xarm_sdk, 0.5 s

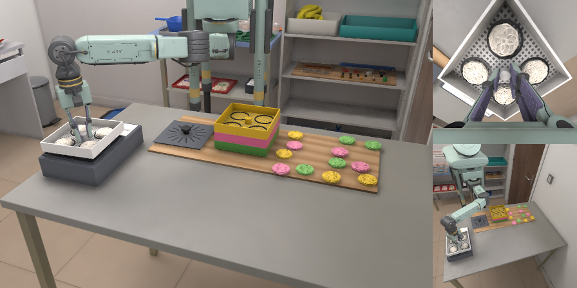R 754 -325 117, -2 3 -100, 59 -81 -4, 20. Base. Camera 1719 247 656, -86 -16 -49, -17 99 -2
arm.set_servo_cartesian([754.3, -325.3, 117.0, -177.9, -0.3, 35.9])
arm.set_gripper_position(144)
base.move(0.0, 0.0, 0.0)

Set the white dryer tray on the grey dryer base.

arm.set_servo_cartesian([756.7, -329.5, 110.6, -177.4, -0.4, 35.9])
arm.set_gripper_position(112)
base.move(-0.1, 0.2, 0.0)
